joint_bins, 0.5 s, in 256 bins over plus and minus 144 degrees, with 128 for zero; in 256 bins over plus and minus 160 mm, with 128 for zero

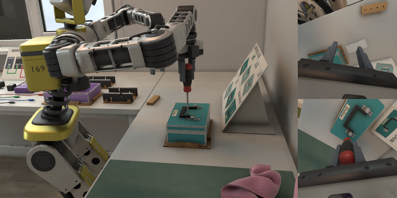R joints 97 27 -82 98 -82 100 -51, 428 -74 242, -1 1 -100, 84 54 0, 29. L joints 108 57 -100 127 101 -88 24, 340 201 201, 0 0 -100, 71 71 0, 52. Torso joints 350. Base. Camera 281 -1114 552, 1 94 -34, 100 -3 -6

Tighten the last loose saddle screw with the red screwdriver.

130 128 125 129 129 125 185 1 128 128 128 128 128 128 128 120 128 128 128 128
